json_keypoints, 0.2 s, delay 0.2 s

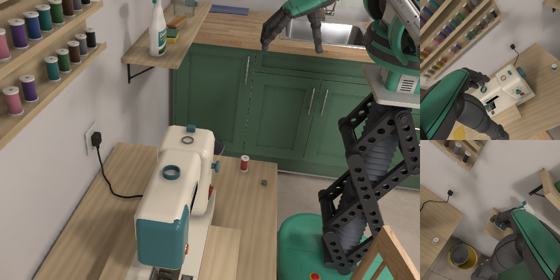R 521 27 1364, 0 0 -100, 100 0 0, 96, tips 15 -12 123, 21 106 124, 4 106 125, -13 107 122, -28 104 102. L 370 408 1341, 0 0 -100, -100 0 0, 96, tips 15 12 123, 21 -106 124, 4 -106 125, -13 -107 122, -28 -104 102. Camera 446 1281 1644, 9 -83 -55, -99 -15 6
{"right": {"points": [521.4, 26.8, 1483.6, 463.4, 26.8, 1363.6, 579.4, 26.8, 1363.6], "thumb": [14.9, -12.0, 123.1], "index": [21.1, 105.6, 124.2], "middle": [3.9, 106.3, 125.3], "ring": [-12.6, 106.7, 121.6], "little": [-28.2, 104.3, 102.2]}, "left": {"points": [370.2, 408.0, 1460.5, 312.2, 407.9, 1340.5, 428.2, 408.0, 1340.5], "thumb": [15.0, 11.9, 123.1], "index": [21.1, -105.6, 124.2], "middle": [4.0, -106.2, 125.3], "ring": [-12.6, -106.9, 121.5], "little": [-28.2, -104.4, 102.2]}}

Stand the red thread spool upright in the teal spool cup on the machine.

{"right": {"points": [521.4, 26.9, 1483.5, 463.5, 26.8, 1363.5, 579.5, 26.9, 1363.5]}, "left": {"points": [370.3, 407.8, 1460.5, 323.9, 407.8, 1340.5, 416.7, 407.8, 1340.5], "index": [16.5, -105.6, 124.2], "middle": [5.4, -45.5, 85.8], "ring": [-11.0, -42.4, 87.2], "little": [-22.0, -48.1, 92.7]}}
